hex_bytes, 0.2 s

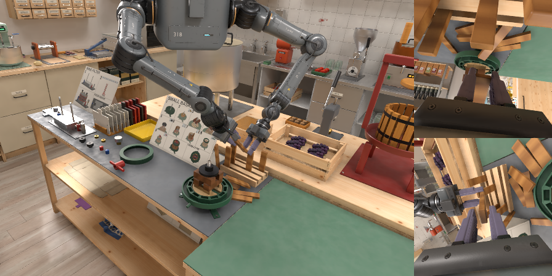R 148 557 1066, 51 71 49, -52 71 -48, 26. L 219 646 1134, -51 71 -48, 69 0 -73, 29. Base. Camera 817, 3 46 89, 100 -5 0

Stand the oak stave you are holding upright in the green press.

802806872800800800E4C8077FC803800800800FFF800800800
